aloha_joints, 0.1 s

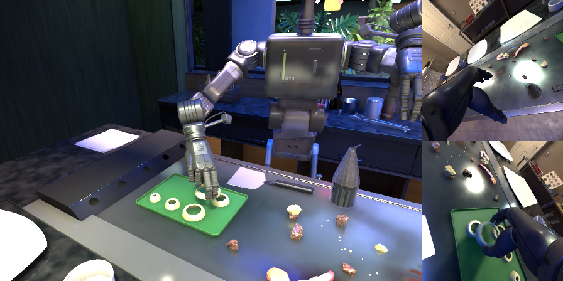R joints 52 30 -32 74 53 -71 -14, 617 -231 869, 0 0 -100, 85 53 -1, 60, tips 15 9 124, 24 85 125, 6 84 125, -9 41 59, -21 40 54. L joints 84 48 -54 110 63 -98 50, 504 222 1098, 0 0 -100, -100 0 0, 96, tips 15 12 123, 21 -106 124, 4 -106 125, -13 -107 122, -28 -104 102. Torso joints 288. Base. Camera 1230 -24 1296, -88 -28 -40, -29 96 -3
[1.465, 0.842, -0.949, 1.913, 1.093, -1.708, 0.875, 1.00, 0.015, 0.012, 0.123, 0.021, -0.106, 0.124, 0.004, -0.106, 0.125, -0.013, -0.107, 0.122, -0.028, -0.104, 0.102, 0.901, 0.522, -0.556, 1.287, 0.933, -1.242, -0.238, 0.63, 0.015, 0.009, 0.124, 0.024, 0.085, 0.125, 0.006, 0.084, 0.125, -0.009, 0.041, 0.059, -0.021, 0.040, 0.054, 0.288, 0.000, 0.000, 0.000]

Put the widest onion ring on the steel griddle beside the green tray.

[1.465, 0.843, -0.949, 1.914, 1.094, -1.707, 0.875, 1.00, 0.015, 0.012, 0.123, 0.021, -0.106, 0.124, 0.004, -0.106, 0.125, -0.013, -0.107, 0.122, -0.028, -0.104, 0.102, 0.957, 0.411, -0.603, 1.206, 0.863, -1.220, -0.194, 0.47, 0.015, 0.015, 0.124, 0.023, 0.083, 0.126, 0.006, 0.081, 0.125, -0.010, 0.041, 0.059, -0.021, 0.040, 0.054, 0.289, 0.000, 0.000, 0.000]
